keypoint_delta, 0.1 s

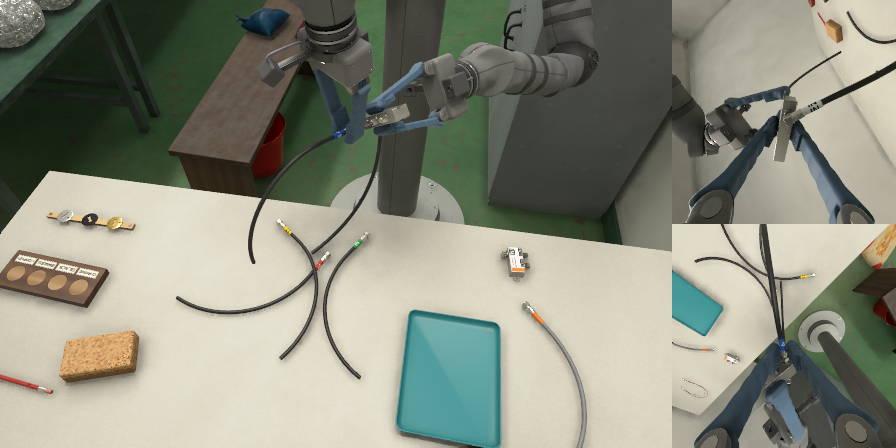R 1 489 573, 10 99 8, -65 0 76, 10. L 52 475 579, -76 -13 -64, 34 76 -55, 16. Camera 753, -3 78 62, 100 4 0

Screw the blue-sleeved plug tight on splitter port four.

R501499499497501505503501498 L499500501493488509504513491
